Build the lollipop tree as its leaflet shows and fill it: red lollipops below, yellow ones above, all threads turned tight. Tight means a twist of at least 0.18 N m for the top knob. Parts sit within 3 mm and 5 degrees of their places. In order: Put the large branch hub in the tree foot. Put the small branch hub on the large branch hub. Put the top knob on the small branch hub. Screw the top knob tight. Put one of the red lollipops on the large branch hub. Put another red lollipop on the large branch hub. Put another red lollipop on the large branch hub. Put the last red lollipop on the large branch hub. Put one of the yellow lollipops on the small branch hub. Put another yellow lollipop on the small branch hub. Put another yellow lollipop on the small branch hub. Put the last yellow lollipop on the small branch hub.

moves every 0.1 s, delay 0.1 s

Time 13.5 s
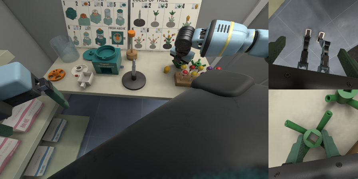C555 R566608376530591529570500429035e613544317 L440562273500600500584500554110e382503223

R485463497500501500500
R471464494500502500500e482492516
R461468491500503499500e475491521 L500501500
R457471488500504499500
R455475484500504500500
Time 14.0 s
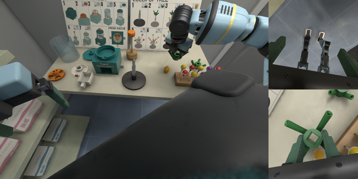C555 R551590372532591528567500426035e604540325 L440562274500600500584500554110e382503223

R456476482500504500500
R456477481499504500500e463489520
R455478481499503500500e460481518
R455478480500503500500e461471514
R455478479500504500500e459465511
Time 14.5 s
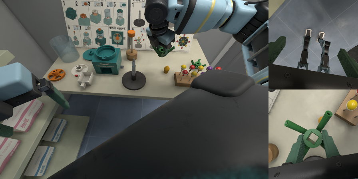C555 R526578362533591526562500421035e584531335 L440562273500600500584500554110e382503223

R455478479499504500500e456462506 Le500500500
R455478479499504500500e455460501
R455478479500504500500e454459496
R457480479500503500500e455460491
R465490483500503500500e463469490
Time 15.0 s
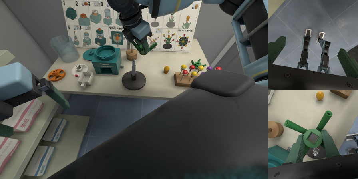C555 R502566351536591523555499417035e560510335 L440562274500600500584500554110e382503223

R475501488e473481492
R487503494
hold
R500501500
hold
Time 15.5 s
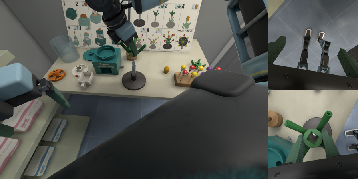C555 R496566348536591522554499416035e552505333 L440562273500600500584500554110e382503223

R500502501
R502512502500501501500
R504523503500501502500
R503532502
R501534501
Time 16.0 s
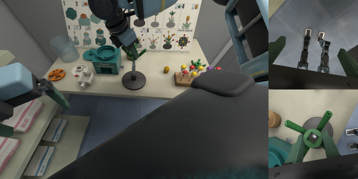C555 R497575349535591522553500415035e553510335 L440562273500600500584500554110e382503223

R499529500
R499523500e497509503
R500526500e495510503
R500534501e496513504
R500533501
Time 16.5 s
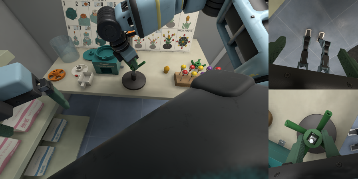C555 R497591348534591522554500416035e551517337 L440562273500600500584500554110e382503223

R500526501
R500515501
hold
hold
R500501502500500500517
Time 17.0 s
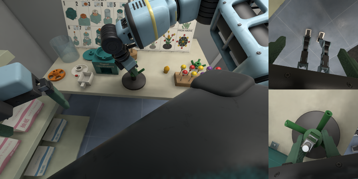C555 R497598348535591522554500416035e549520338 L440562273500600500584500554110e382503223

hold
R500501501
hold
R497491498
R492478495
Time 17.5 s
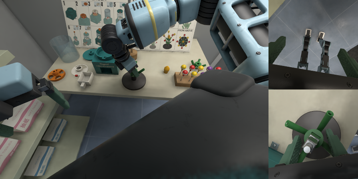C555 R496597348535591522554500416052e549520338 L440562273500600500584500554110e382503223

R488465492
R486457490499499500500e493477492
R497460498498495501509
R519471513497489501500
R538484523497485501514
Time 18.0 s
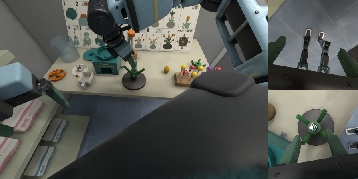C555 R495578348532592523560499420061e554511336 L440562274501600500584500554110e382503223

R547494525496483502500e557504498
R550501522496482502504e561508494
R551504518496481501500e563512490
R552506516496481501504
R552508515496482501500
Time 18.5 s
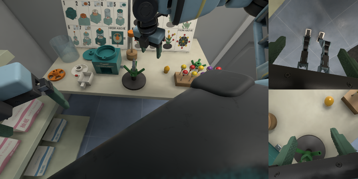C555 R522578359521595525584496445074e586517331 L440562273500600500584500554110e382503223

R553510513496482501500
R553510511496482501500
R553510511496482501500
R553510511496482501500
R553510511496481502500
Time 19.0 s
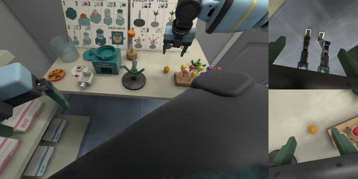C555 R551583365510597523597495477074e614532317 L440562273500600500584500554110e382503223

R552511510496481502500
R552511510496482501500
R552510510497482501500
R552511510497481501500
R552512510496481501500
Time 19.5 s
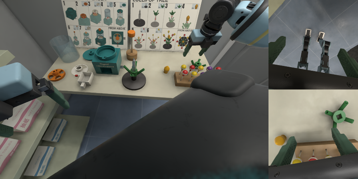C555 R579589370500598517599498512074e627545301 L440562273500600500584500554110e382503223

R543517510497485501500e507511486
R527523508498490501500e503509493
R513520506499495500500
R505510503500498499500
hold
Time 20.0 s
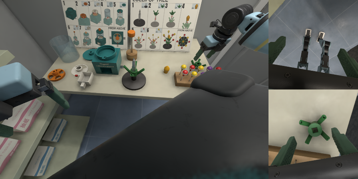C555 R593598374496599513596500528074e629548297 L440562273500600500584500554110e382503223

hold
R501510500500500500487
R502519501500500501479
R502522502
R501521502500501500497
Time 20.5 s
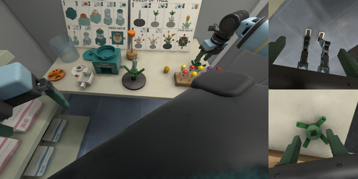C555 R593605374496599513596500528053e629548297 L440562273500600500584500554110e382503223

R499519502
R499516502
R500509501
hold
R500500500
